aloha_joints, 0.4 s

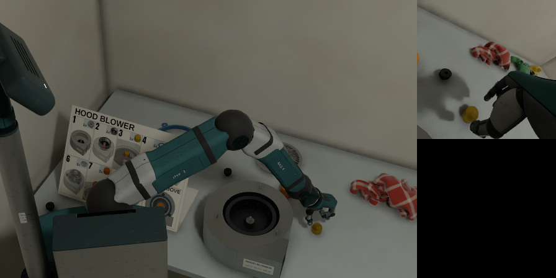R joints 76 60 88 -5 0, 225 -624 61, 0 0 -100, 23 -97 0, 29, tips 15 16 124, 15 77 126, 6 43 74. Torso joints 727. Base. Camera -961 -40 1569, 72 -13 -68, -15 -99 4
[1.335, 1.039, 1.541, -0.081, 0.002, 0.31, 0.015, 0.016, 0.124, 0.015, 0.077, 0.126, 0.006, 0.043, 0.074, 0.727, 0.000, 0.000, 0.000]

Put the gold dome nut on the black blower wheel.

[1.333, 1.126, 1.488, -0.117, 0.004, 0.31, 0.015, 0.016, 0.124, 0.015, 0.078, 0.126, 0.006, 0.043, 0.074, 0.727, 0.000, 0.000, 0.000]
